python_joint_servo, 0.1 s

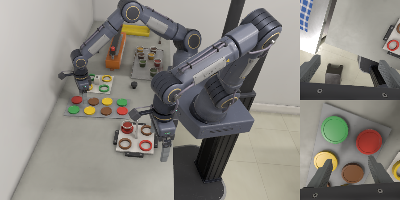R joints -13 63 -17 71 -6 49 -2, 588 -154 58, 0 0 -100, 19 -98 0, 66. L joints 10 5 -11 100 -19 69 -15, 372 399 301, 0 0 -100, 0 -100 0, 110. Torso joints 572. Base. Camera 587 934 962, -23 -73 -65, -97 24 8
right.servo_j([-0.221, 1.107, -0.302, 1.234, -0.100, 0.851, -0.041])
right.gripper.move(0.066)
left.servo_j([0.172, 0.087, -0.200, 1.742, -0.330, 1.203, -0.268])
left.gripper.move(0.110)
torso.move(0.572)
base.move(0.000, 0.000, 0.000)

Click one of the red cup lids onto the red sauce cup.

right.servo_j([-0.139, 1.151, -0.278, 1.095, -0.117, 0.923, -0.154])
